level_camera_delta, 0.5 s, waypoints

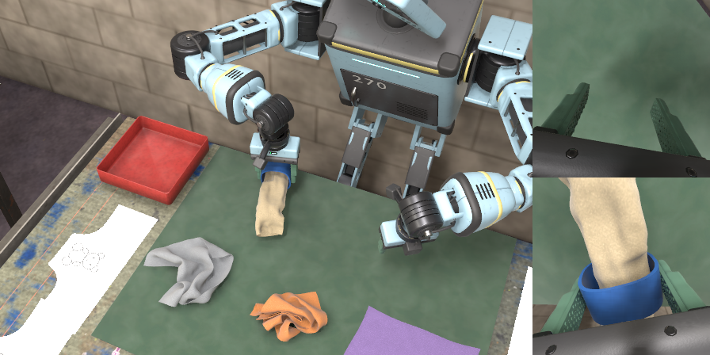R -15 1215 1064, 1 100 1, -98 1 19, 73. L 255 1209 843, -4 95 32, 99 -1 16, 70. Base. Camera 2158, -3 75 66, 100 3 0

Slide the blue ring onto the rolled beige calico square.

R387509551500512500495 L500499500 B500500500
